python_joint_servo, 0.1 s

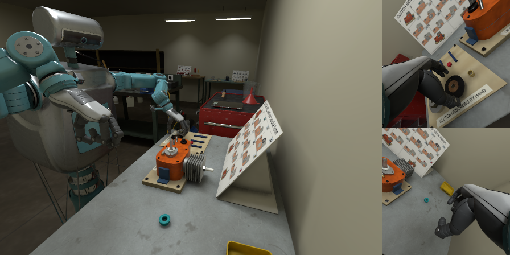R joints 94 69 -58 125 -106 92 -128, 475 -297 234, 0 0 -100, 100 -1 0, 28, tips 16 17 107, 16 76 108, 6 44 75. L joints 93 68 -99 135 41 -70 77, 453 249 46, 0 0 -100, -100 1 0, 74, tips 15 -3 125, 24 -91 126, 6 -92 126. Torso joints 252. Base. Camera 777 -576 430, -26 89 -37, 96 29 3
right.servo_j([1.646, 1.199, -1.004, 2.178, -1.857, 1.603, -2.234])
right.gripper.move(0.028)
right.move_thumb(0.016, 0.017, 0.107)
right.move_index(0.016, 0.076, 0.108)
right.move_middle(0.006, 0.044, 0.075)
left.servo_j([1.632, 1.185, -1.728, 2.356, 0.712, -1.215, 1.351])
left.gripper.move(0.074)
left.move_thumb(0.015, -0.003, 0.125)
left.move_index(0.024, -0.091, 0.126)
left.move_middle(0.006, -0.092, 0.126)
torso.move(0.252)
base.move(0.000, 0.000, 0.000)

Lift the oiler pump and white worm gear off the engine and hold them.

right.gripper.move(0.027)
right.move_middle(0.006, 0.043, 0.075)
left.servo_j([1.713, 1.178, -1.656, 2.379, 0.853, -1.289, 1.306])
left.move_thumb(0.015, -0.003, 0.124)
